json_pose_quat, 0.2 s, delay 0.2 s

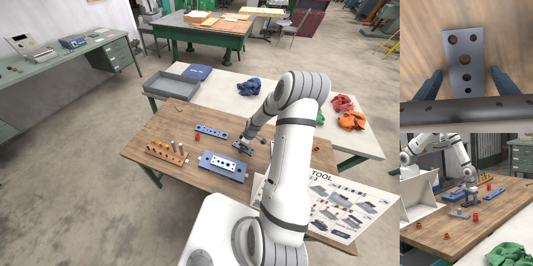R 544 122 16, 0 0 -100, -98 21 0, 82. Base. Camera -8 182 766, 56 26 -79, 42 -91 0
{"arm": {"position": [0.544, 0.122, 0.016], "rotation": [0.003, 0.630, -0.777, 0.000], "gripper": 0.082}, "base": [0.000, 0.000, 0.000]}

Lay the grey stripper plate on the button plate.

{"arm": {"position": [0.543, 0.122, 0.014], "gripper": 0.042}}
